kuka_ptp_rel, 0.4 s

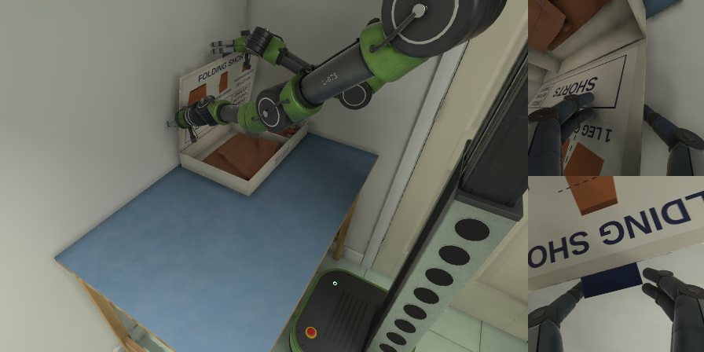R joints -8 24 87 -54 -63 -39, 811 -218 425, 97 0 -26, 5 98 19, 72, tips 0 -45 145, 12 45 147, -12 43 146. L joints -16 41 31 -64 -24 -42, 835 6 199, 64 -50 -59, 61 79 0, 60, tips 0 39 145, 12 -38 146, -12 -38 147. Torso joints 772. Base. Camera 46 737 822, 39 -66 -65, -85 -52 2

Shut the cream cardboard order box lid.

R: PTP_REL {A1 0.24, A2 3.12, A3 -0.57, A4 3.93, A5 -5.75, A6 -8.66}
R: GRIP(72.5)
L: GRIP(59.8)
